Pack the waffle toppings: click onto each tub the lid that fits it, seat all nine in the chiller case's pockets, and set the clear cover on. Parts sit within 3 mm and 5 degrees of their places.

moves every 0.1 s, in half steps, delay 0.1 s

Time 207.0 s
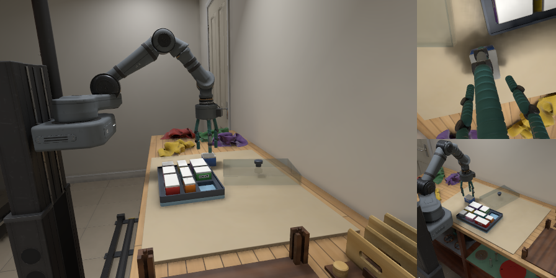C514 R498579532500600500424500435080e457464520

hold
hold
R498514500e498510502
R498528502e502524506
R500534502e508520504
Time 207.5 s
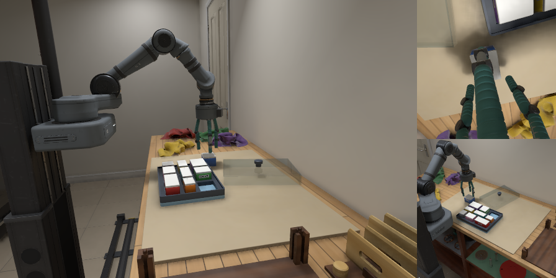C514 R498581532500600500424500435080e457467520

R502530500500500500482e510516502
R500520498
hold
hold
R500498502
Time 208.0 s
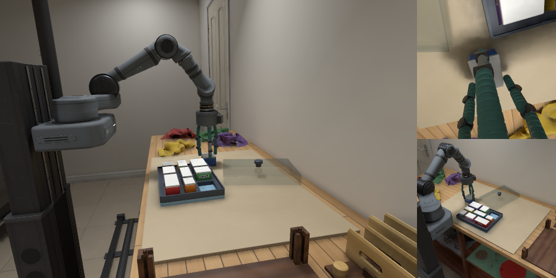C514 R498586532500600500424500435069e459469521

hold
R502498500500500498492
hold
R498500500500500500500
hold
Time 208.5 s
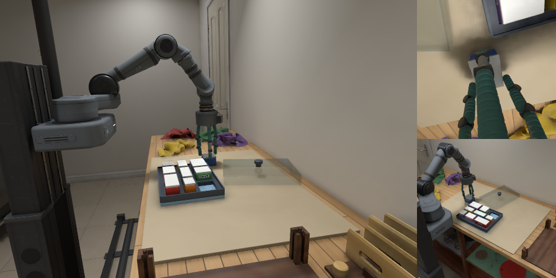C514 R498586533501600500424500435068e458469521

hold
hold
R500482500
R500460496
R498436480
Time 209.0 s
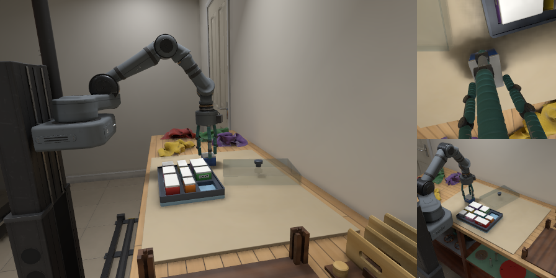C514 R498583533500600500424500435068e457466520

R499422462
R499424436500498502500
R500440412
R500460396500498502500
R498474390
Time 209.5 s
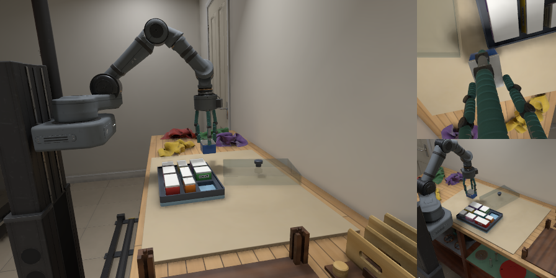C514 R498565517500600501425501434068e451454508

R498484388
R498492388498498500500
R498498388
R500502388
R500506388
